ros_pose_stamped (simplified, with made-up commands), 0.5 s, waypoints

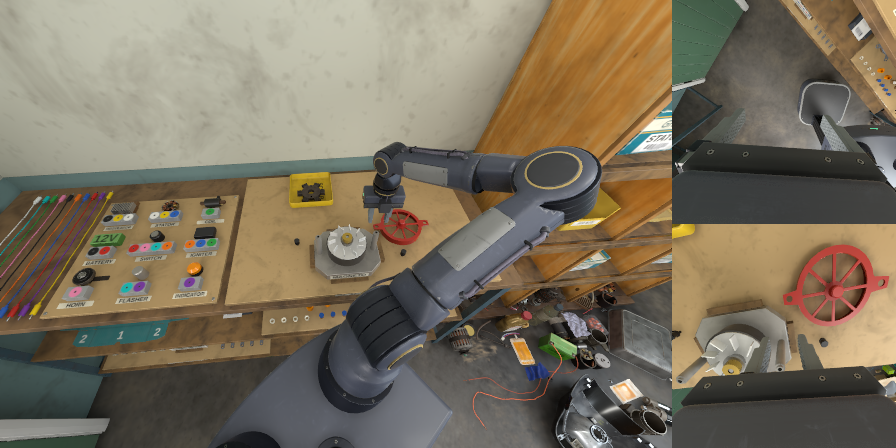R 294 -479 141, 1 1 -100, -66 -75 -1, 39. L 325 440 327, 0 0 -100, 0 -100 0, 110. Base. Head -43 52. Camera 26 -52 739, 45 -42 -79, -68 -73 0
right_pose: {position: {x: 0.2944, y: -0.4790, z: 0.1412}, orientation: {x: -0.935, y: 0.355, z: -0.002, w: 0.004}}
right_gripper: {position: 0.0390}
left_pose: {position: {x: 0.3254, y: 0.4397, z: 0.3272}, orientation: {x: 1.000, y: 0.000, z: -0.001, w: 0.001}}
left_gripper: {position: 0.1100}
base: {forward: 0.0000, left: 0.0000, turn_left: 0.000}
head: {pan: -0.745, tilt: 0.909}

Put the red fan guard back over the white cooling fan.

right_pose: {position: {x: 0.2684, y: -0.5916, z: 0.0953}, orientation: {x: -0.948, y: 0.317, z: -0.002, w: 0.002}}
left_pose: {position: {x: 0.3253, y: 0.4397, z: 0.3270}, orientation: {x: 1.000, y: 0.000, z: 0.000, w: 0.001}}
base: {forward: 0.0001, left: -0.0001, turn_left: 0.000}
